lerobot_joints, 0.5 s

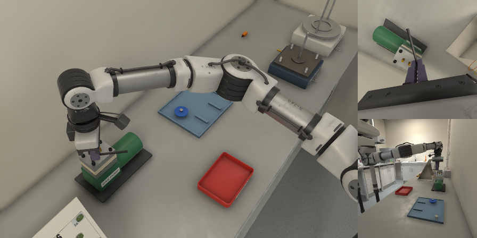R joints 12 98 -83 69 95 -99 -165, 812 241 175, -1 0 -100, -68 73 0, 4. Torso joints 608. Base. Camera 379 533 866, 36 -55 -75, -82 -57 3
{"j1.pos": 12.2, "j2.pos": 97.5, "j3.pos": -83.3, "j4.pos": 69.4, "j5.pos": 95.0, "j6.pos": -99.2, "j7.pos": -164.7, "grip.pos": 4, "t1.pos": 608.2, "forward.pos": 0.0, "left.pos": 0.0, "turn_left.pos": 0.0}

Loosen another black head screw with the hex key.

{"j1.pos": 12.2, "j2.pos": 100.0, "j3.pos": -85.1, "j4.pos": 67.7, "j5.pos": 97.8, "j6.pos": -98.8, "j7.pos": -111.9, "grip.pos": 0, "t1.pos": 607.8, "forward.pos": 0.0, "left.pos": -0.1, "turn_left.pos": 0.0}
